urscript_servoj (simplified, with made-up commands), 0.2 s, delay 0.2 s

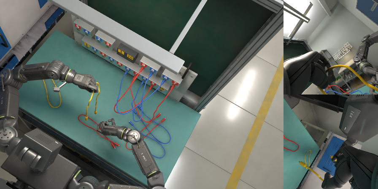R joints 113 72 -118 128 -19 39 23, 393 -95 235, 54 74 -40, -81 58 -3, 22, tips 13 15 91, 14 63 92, 6 37 62, -8 34 55, -18 33 50. L joints 76 41 -47 114 110 -42 -11, 442 -14 416, 10 -73 -68, -14 66 -73, 0, tips 15 -38 89, 15 -51 90, 5 -38 53, -9 -36 47, -18 -35 43. Torso joints 656. Base. Camera 16 -312 1710, 38 8 -92, 49 -86 13
right: servoj([1.9660, 1.2506, -2.0653, 2.2359, -0.3252, 0.6776, 0.3976])
right: rq_move(186)
right: set_thumb([0.013, 0.015, 0.091])
right: set_index([0.014, 0.063, 0.092])
right: set_middle([0.006, 0.037, 0.062])
right: set_ring([-0.008, 0.034, 0.055])
right: set_little([-0.018, 0.033, 0.050])
left: servoj([1.3322, 0.7181, -0.8263, 1.9884, 1.9158, -0.7264, -0.1878])
left: rq_move(255)
left: set_thumb([0.015, -0.038, 0.089])
left: set_index([0.015, -0.051, 0.090])
left: set_middle([0.005, -0.038, 0.053])
left: set_ring([-0.009, -0.036, 0.047])
left: set_little([-0.018, -0.035, 0.043])
set_torso([0.656])
set_base([0.000, 0.000, 0.0000])

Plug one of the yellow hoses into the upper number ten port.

right: servoj([1.7685, 1.0494, -2.0488, 2.1897, -0.3685, 0.4450, 0.2377])
right: rq_move(195)
right: set_index([0.014, 0.058, 0.092])
right: set_little([-0.018, 0.033, 0.049])
left: servoj([1.3328, 0.7186, -0.8261, 1.9899, 1.9156, -0.7261, -0.1865])
left: set_thumb([0.018, -0.052, 0.080])
left: set_index([0.018, -0.038, 0.084])
set_base([0.000, 0.000, 0.0001])
